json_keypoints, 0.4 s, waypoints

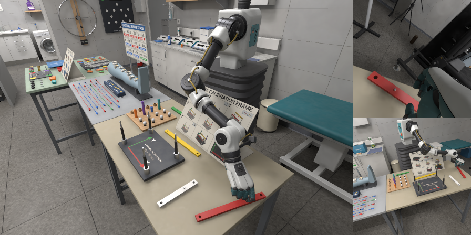R 394 -612 849, -1 0 -100, 90 -44 -1, 21, tips 16 21 107, 17 71 107, 6 43 74, -10 40 66, -22 39 60. Base. Camera 562 -1092 1466, -61 60 -52, 72 70 -4
{"arm": {"points": [394.6, -612.2, 968.7, 375.1, -602.6, 849.0, 411.9, -620.6, 848.5], "thumb": [16.1, 21.4, 106.6], "index": [16.7, 71.4, 107.3], "middle": [6.4, 43.5, 74.2], "ring": [-9.9, 40.1, 66.0], "little": [-21.7, 39.0, 59.7]}, "base": [0.0, 0.0, 0.000]}

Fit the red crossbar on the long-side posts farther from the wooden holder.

{"arm": {"points": [387.6, -611.6, 972.1, 368.8, -602.2, 852.1, 405.8, -620.2, 852.0], "thumb": [16.2, 21.5, 106.7], "index": [16.6, 71.5, 107.5], "middle": [6.4, 43.6, 74.2], "ring": [-9.9, 40.1, 65.7], "little": [-21.4, 39.0, 59.7]}, "base": [-2.0, 0.3, -0.001]}
